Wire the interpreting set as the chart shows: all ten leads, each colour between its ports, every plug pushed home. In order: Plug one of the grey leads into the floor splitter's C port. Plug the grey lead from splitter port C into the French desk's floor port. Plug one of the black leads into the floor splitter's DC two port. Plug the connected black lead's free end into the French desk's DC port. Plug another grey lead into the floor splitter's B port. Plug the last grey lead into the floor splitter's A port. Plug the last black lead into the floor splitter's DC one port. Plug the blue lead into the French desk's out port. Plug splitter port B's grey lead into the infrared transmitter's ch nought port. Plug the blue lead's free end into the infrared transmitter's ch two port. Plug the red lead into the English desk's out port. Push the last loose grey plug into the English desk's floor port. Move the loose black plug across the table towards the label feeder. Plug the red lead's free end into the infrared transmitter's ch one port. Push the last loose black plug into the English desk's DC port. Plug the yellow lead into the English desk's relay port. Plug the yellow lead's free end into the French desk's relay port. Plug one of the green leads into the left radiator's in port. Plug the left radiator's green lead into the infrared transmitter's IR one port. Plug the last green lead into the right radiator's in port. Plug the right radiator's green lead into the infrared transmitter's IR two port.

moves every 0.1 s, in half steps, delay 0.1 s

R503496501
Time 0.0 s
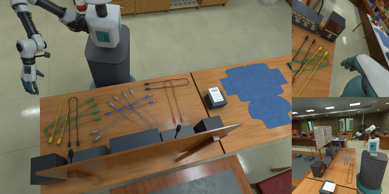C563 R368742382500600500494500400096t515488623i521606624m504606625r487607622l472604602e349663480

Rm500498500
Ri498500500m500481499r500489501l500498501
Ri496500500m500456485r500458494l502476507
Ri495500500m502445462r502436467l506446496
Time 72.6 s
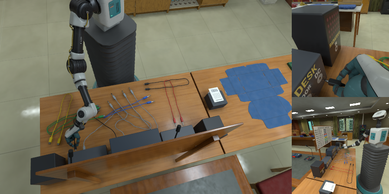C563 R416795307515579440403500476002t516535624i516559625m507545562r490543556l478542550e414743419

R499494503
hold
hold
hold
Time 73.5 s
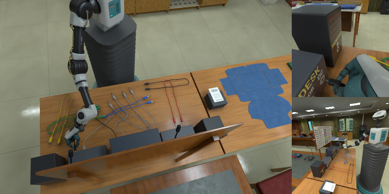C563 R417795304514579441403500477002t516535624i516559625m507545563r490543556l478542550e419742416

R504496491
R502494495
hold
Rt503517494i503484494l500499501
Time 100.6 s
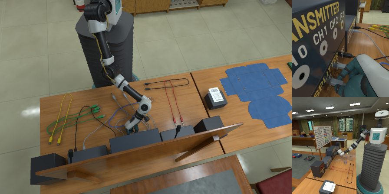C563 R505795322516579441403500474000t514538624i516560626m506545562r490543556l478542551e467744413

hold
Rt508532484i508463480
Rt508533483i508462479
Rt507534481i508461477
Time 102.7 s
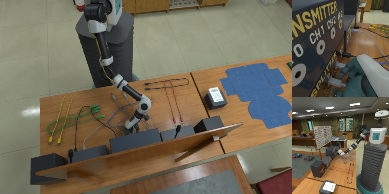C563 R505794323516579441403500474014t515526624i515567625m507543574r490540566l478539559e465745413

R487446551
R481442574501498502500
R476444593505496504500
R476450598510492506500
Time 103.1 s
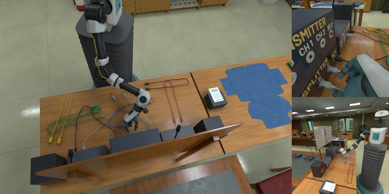C563 R502783338516580442404500472014t515526624i515567625m507544574r490540566l478539559e453748415

R481464581521484509500
R488476557527478512500
R495488532532474517500
R499496519532472517500
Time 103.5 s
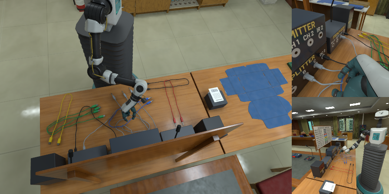C563 R499780348516590459409498459014t515526624i515567625m507544574r490540566l478539559e444747415

R500498512534472516500
R500498512533472514500
R500498512533472514500
R501498511533472514500
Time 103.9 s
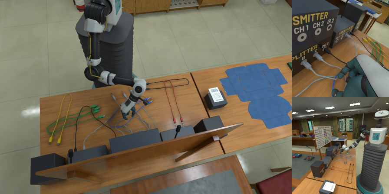C563 R499781351514597479417500444014t515526624i515567625m507544574r490540566l478539559e441744410

R501500511532472512500
R501500511532470512500
R501500511531470511500
R502500512531470511500
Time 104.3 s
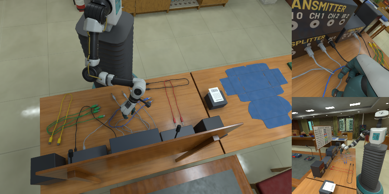C563 R499781353507600501429506430014t515526624i515567625m507544574r490540566l478539559e440740405

R502500512532468508500
R500500513531468506500
R500500512531468506500
R500502513531468506500
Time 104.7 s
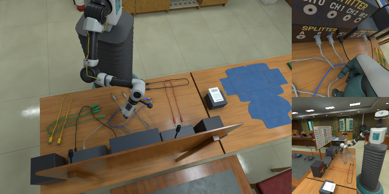C563 R498782356500597522444519419014t515526624i515567625m507544574r490540566l478539559e439735400

R502502512530468504500
R503502514529468503500
R502502512528466501500
R502502512528466501500
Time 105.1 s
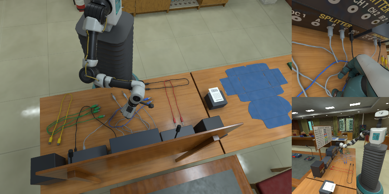C563 R498783359490590541464535414014t515526624i515567625m507544574r490540566l478539559e439732397

R500502513530466500500
R501502515529466498500
R501502515528466496500
R502504517528466496500
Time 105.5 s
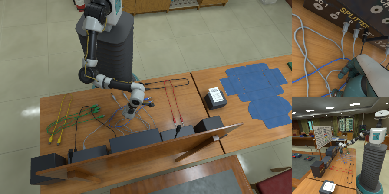C563 R498783362481583553481550415014t515526624i515567625m507544574r490540566l478539559e439730395

R501504515527466495500
R501504515527466495500
R501502515526466493500
R502502517525466491500
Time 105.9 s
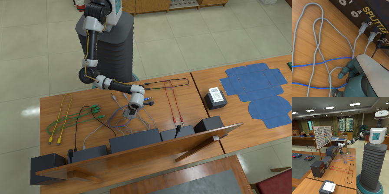C563 R498784365471573562501565424014t515526624i515567625m507544574r490540566l478539559e440729395

R502502517526466488500
R501502518526466488500
R501502518525466487500
R501502518524466485500
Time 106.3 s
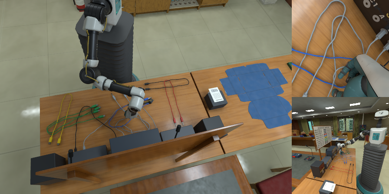C563 R498785368462565566522576438014t515526624i515567625m507544574r490540566l478539559e441728394

R501502518523466483500
R501502518523466483500
R501502518522466481500
R502502520522468481500
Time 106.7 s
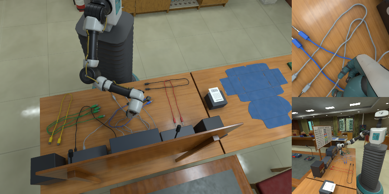C563 R498786371454560565543580458014t515526624i515567625m507544574r490540566l478539559e442728394

R500502521521468480500
R500502521520468478500
R497502520519468476500
R499500519519470476500
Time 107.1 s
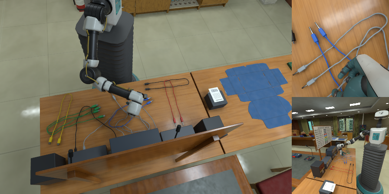C563 R497787375448558562563576482014t515526624i515567625m507544574r490540566l478539559e442727393

R500500521518470474500
R500500521519470472500
R497500520517470473500
R497500520516472471500
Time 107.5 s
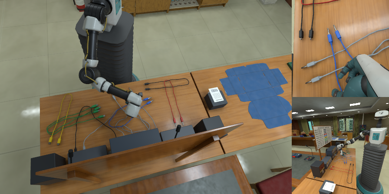C563 R497788377446560559575566502014t515526624i515567625m507544574r490540566l478539559e441727393

R497500520515472469500
R497500520514472467500
R498498522514474467500
R498500522513476466500
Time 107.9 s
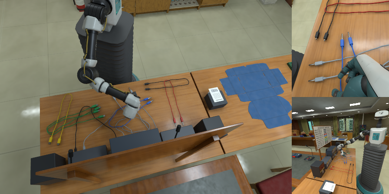C563 R497788381449565556585548522014t515526624i515567625m507544574r490540566l478539559e438725392

R497500520511476466500
R496500518510476465500
R497498520510478465500
R495500521509478463500
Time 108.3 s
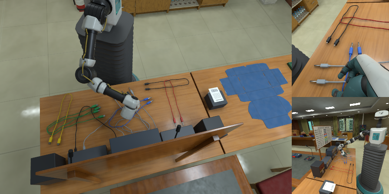C563 R497789384457573553589523540014t515526624i515567625m507544574r490540566l478539559e436724392

R497498520509480463500
R496500518508482468500
R498498513507486476500
R497500511504490482500
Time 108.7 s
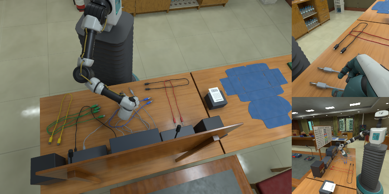C563 R496790387466578552586503551014t515526624i515567625m507544574r490540566l478539559e434723391

R499498507503494489500
hold
R501496502
hold
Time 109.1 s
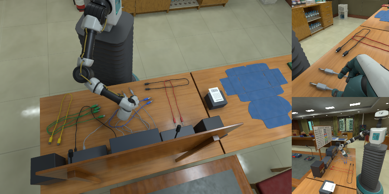C563 R496790387468579553585500552014t515526624i515567625m507544574r490540566l478539559e434723391

hold
R493508517
R484520534
R474534553500498500500
R469542560
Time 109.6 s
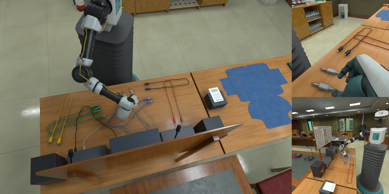C563 R494793392468579552585500553014t515526624i515567625m507544574r490540566l478539559e430723392

R474548553500498500500
R484546534
R494540515
R498534505
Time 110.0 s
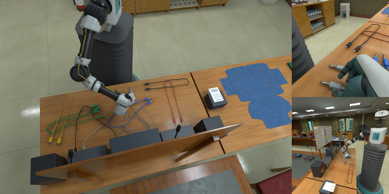C563 R490803400467579552584500554014t515526624i515567625m507544574r490540566l478539559e428728397

R501520502
hold
hold
hold
R501498502t499504500i500497500
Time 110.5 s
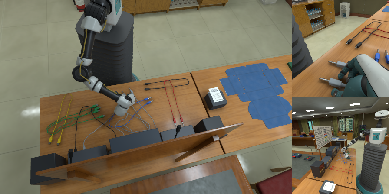C563 R490805399467579552584500554014t516526624i515567625m507544574r490540566l478539559e429731399

hold
Ri500497500
Rt499504500i500497500
Ri500497500
Rt499504500i500497500
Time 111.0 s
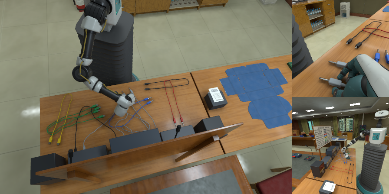C563 R490805399467579552584500554008t516530624i515563625m507544574r490540566l478539559e429731399

Rt499504500i500496500
Rt499504500
Rt498504500i500496500
Rt499501500i500499500
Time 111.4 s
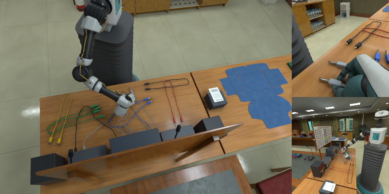C563 R490805399467579552584500554004t516533625i516560626m507544574r490540566l478539559e429731399

Rt499506498i501495498m500500499r500500499
Rt500510496i502491496m500500497r500500497l501500497
Rt500511496i502490497
Rt499506498i500495499m500500497r500500497
Rt499504499i500496499m500500497r500500497l500500498
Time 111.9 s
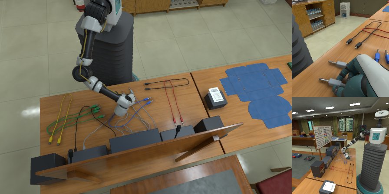C563 R490806399467579552584500554002t516535624i516559625m507544572r490540563l479539557e429731399

Rm500500497r500500497l500500498
Rm500500497r500500497l500500498
Rm500500497r500501498l500501498
hold
R501494502t500506498i501494498
